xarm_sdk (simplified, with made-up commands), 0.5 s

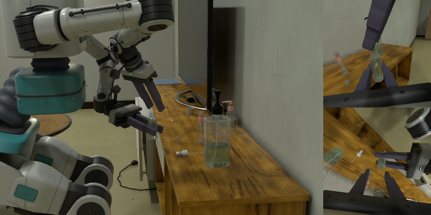R 369 42 166, 40 29 -87, -58 81 0, 50. L 371 43 78, 74 -62 -26, -64 -77 0, 31. Camera 277 -1323 485, 8 97 -23, 100 -9 -2
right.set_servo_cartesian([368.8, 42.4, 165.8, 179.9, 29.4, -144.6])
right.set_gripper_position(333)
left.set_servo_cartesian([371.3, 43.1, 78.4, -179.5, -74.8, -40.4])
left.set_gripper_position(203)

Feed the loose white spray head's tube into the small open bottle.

right.set_servo_cartesian([428.7, -11.7, 121.5, 179.9, 25.5, -175.2])
right.set_gripper_position(313)
left.set_servo_cartesian([371.2, 43.0, 78.5, -179.2, -74.9, -40.7])
left.set_gripper_position(1)
